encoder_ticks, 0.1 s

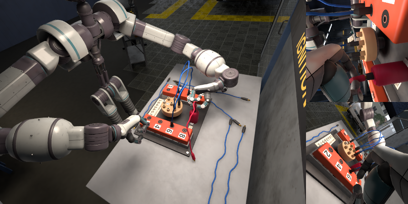R joints 42 86 -51 121 125 -37 -90, 495 -302 191, 40 22 -89, -3 97 23, 6, tips 24 39 133, 26 77 135, 8 54 93. L joints 66 27 -66 66 134 -96 -164, 641 -10 144, -6 -90 -44, 99 0 -13, 0, tips 24 -44 132, 27 -72 134, 9 -56 78. Torso joints 563. Base. Camera 800 -596 807, -43 57 -70, 87 48 -14
2528,3023,1463,3428,3475,1626,1023,6,24,39,133,26,77,135,8,54,93,2803,2353,1298,2797,3578,950,185,0,24,-44,132,27,-72,134,9,-56,78,563,0,0,2048

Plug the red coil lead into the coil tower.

2531,3022,1466,3427,3474,1624,1025,6,24,39,133,27,77,135,8,54,93,2800,2346,1298,2782,3572,947,176,0,29,-71,115,33,-46,116,9,-56,78,562,0,0,2048
